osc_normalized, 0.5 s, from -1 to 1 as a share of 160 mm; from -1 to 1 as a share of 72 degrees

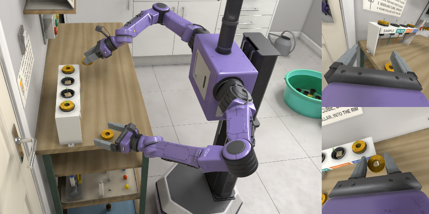R 618 -240 187, 83 -6 -56, -7 -100 0, 51. L 555 202 108, 84 -53 -11, -53 -85 0, 94. Base. Camera 556 1084 961, -18 -76 -63, -98 17 8

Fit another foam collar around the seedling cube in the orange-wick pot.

[-0.038, 0.649, 0.138, -0.001, 0.000, 0.056, -0.08, 0.000, 0.000, 0.000, 0.000, 0.000, 0.000, -1.00, 0.000, 0.000, 0.000]
